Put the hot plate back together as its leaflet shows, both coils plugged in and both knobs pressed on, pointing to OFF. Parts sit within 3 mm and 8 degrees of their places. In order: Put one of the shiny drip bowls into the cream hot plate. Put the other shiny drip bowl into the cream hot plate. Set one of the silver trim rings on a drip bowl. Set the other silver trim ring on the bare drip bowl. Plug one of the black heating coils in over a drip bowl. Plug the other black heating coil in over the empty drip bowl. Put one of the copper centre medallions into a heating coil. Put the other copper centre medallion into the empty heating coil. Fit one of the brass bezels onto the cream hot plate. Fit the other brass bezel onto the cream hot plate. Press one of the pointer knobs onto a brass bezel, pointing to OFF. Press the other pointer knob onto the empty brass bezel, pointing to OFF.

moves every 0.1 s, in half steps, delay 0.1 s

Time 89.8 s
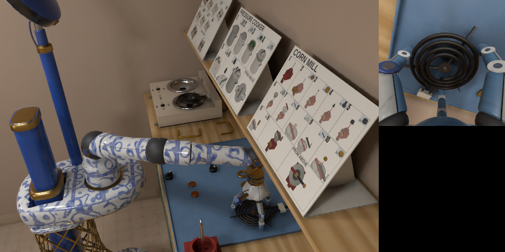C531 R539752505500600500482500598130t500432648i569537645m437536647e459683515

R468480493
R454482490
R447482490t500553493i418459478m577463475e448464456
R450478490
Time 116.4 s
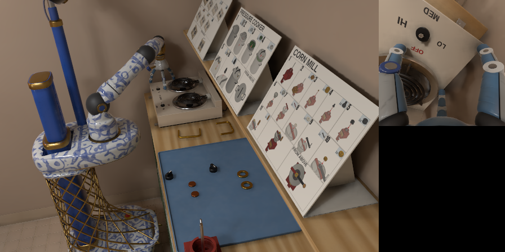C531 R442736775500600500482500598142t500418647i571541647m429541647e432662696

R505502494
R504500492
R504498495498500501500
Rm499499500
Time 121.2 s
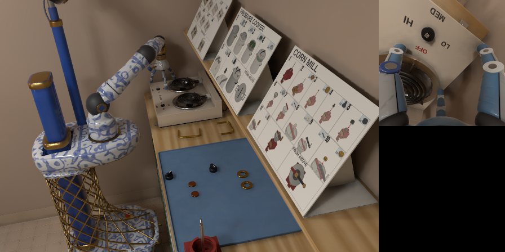C531 R443735774500600500479500598142t500418647i571541647m427536647e433662694

R506466498m499497500
R515472497m502510500
R537484487m502513500
R560494478e520512484
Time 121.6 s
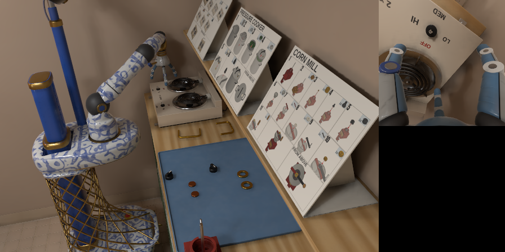C531 R446729773500600500482500598142t500418647i571541647m427534647e432660694

R582500471m502507500e528520481
R592502469m502504500
R588500469
R577500472
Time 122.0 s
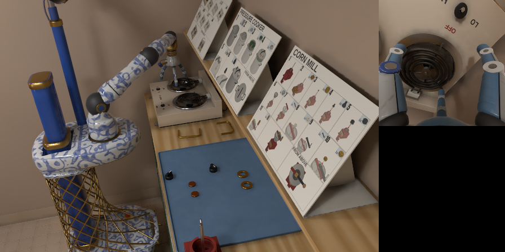C531 R464729767499600500482500598142t500418647i571541647m429540647e437664691

R554508480
R532516490
R514524495
R503526498
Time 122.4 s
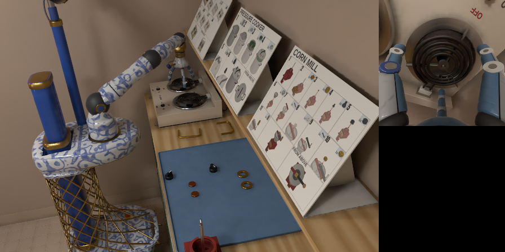C531 R472731764499600500482500598142t500418646i571541647m429540647e439667691

R500518500
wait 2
Rt500503500i498499500m503499500
Rt500509500i493496500m507496500
Rt500512500i490494500m510495500
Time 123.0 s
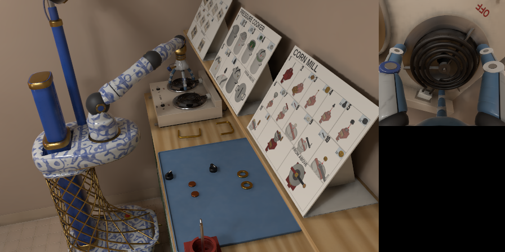C531 R472734764500600499482500598142t500418647i570540647m430540647e439668690

Rt500511500i501501500m498502500
Rt500508500
Rt500504502i482491504m517491504
Rt500527503i452472501m549472501
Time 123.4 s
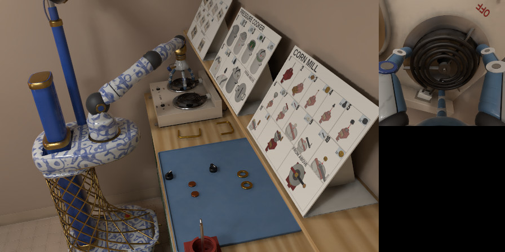C531 R472734764500600499482501598139t500430646i570540646m429541646e439668690

R500500500t500550496i429459485m572459485
Rt500559492i423458478m577459478
hold
Rt500558491i423459477
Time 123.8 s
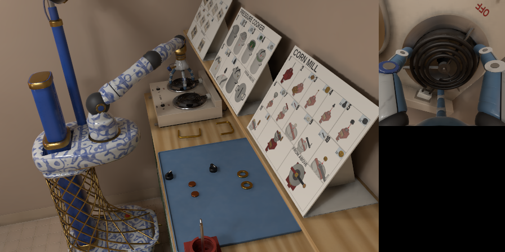C531 R472734764500600499481501598130t500431648i567536647m433535647e439668691

hold
hold
R493500497
R489500498
R486500497
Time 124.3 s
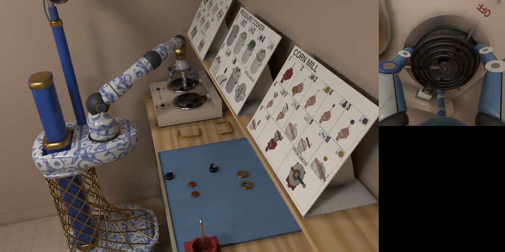C531 R472734764500600499481501598130t500433648i568536647m433535647e439668690

R482500498t500555491i422458477m578461478
R479500497
R482498498i426462478m583460479
R483498500
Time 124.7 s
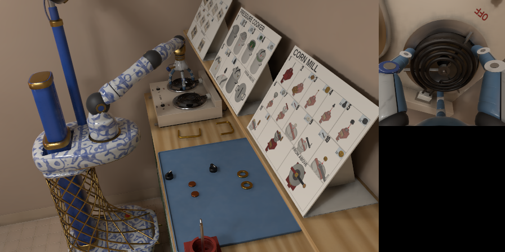C531 R471734763500600498482502598128t500435649i563532648m427537645e439667690

Rt500552491i429465478m586459480
hold
R488498501
Ri431466478m588458480
hold
